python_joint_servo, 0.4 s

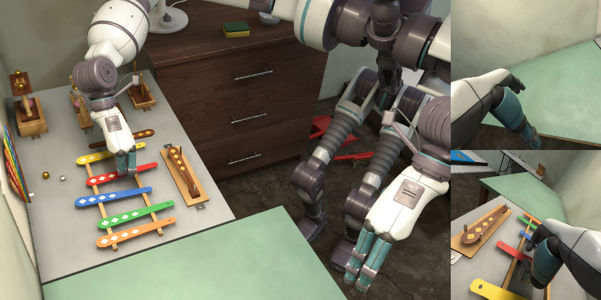R joints -38 115 63 92 125 -51 -50, 769 -374 32, -1 0 -100, 48 88 0, 10, tips 24 36 133, 26 80 135, 9 54 93. L joints 110 52 -47 109 62 -97 43, 772 273 250, 0 0 -100, -100 0 0, 119, tips 22 14 152, 30 -130 154, 6 -130 154. Torso joints 289. Base. Camera 1324 327 920, -60 -41 -68, -60 80 5
right.servo_j([-0.667, 2.010, 1.102, 1.597, 2.176, -0.883, -0.872])
right.gripper.move(0.010)
right.move_thumb(0.024, 0.036, 0.133)
right.move_index(0.026, 0.080, 0.135)
right.move_middle(0.009, 0.054, 0.093)
left.servo_j([1.925, 0.911, -0.816, 1.906, 1.076, -1.695, 0.757])
left.gripper.move(0.119)
left.move_thumb(0.022, 0.014, 0.152)
left.move_index(0.030, -0.130, 0.154)
left.move_middle(0.006, -0.130, 0.154)
torso.move(0.289)
base.move(0.000, 0.000, 0.000)

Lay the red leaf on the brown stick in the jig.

right.servo_j([-0.668, 2.010, 1.097, 1.603, 2.165, -0.873, -0.869])
